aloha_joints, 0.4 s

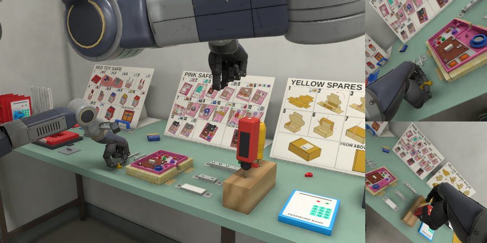R joints 82 96 -76 128 79 -69 42, 400 -241 293, 0 0 -100, 99 17 0, 4, tips 18 33 106, 18 61 108, 6 44 74, -10 40 66, -21 39 59. L joints -24 -8 9 107 -9 -63 17, 421 141 4, 0 0 -100, -100 -1 0, 0, tips 17 -35 106, 19 -56 108, 7 -44 65, -10 -41 57, -21 -41 53. Torso joints 621. Base. Camera -280 -584 428, 80 53 -27, 55 -83 -1
[-0.414, -0.142, 0.158, 1.859, -0.156, -1.097, 0.305, 0.00, 0.017, -0.035, 0.106, 0.019, -0.056, 0.108, 0.007, -0.044, 0.065, -0.010, -0.041, 0.057, -0.021, -0.041, 0.053, 1.424, 1.673, -1.327, 2.237, 1.385, -1.197, 0.727, 0.05, 0.018, 0.033, 0.106, 0.018, 0.061, 0.108, 0.006, 0.044, 0.074, -0.010, 0.040, 0.066, -0.021, 0.039, 0.059, 0.621, 0.000, 0.000, 0.000]

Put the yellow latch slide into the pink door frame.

[-0.414, -0.133, 0.156, 1.882, -0.157, -1.128, 0.302, 0.00, 0.018, -0.042, 0.103, 0.020, -0.049, 0.104, 0.007, -0.045, 0.063, -0.011, -0.042, 0.056, -0.021, -0.042, 0.051, 1.424, 1.673, -1.327, 2.237, 1.386, -1.197, 0.727, 0.05, 0.018, 0.032, 0.106, 0.018, 0.061, 0.108, 0.006, 0.044, 0.074, -0.010, 0.041, 0.065, -0.021, 0.039, 0.059, 0.621, 0.000, 0.000, 0.000]
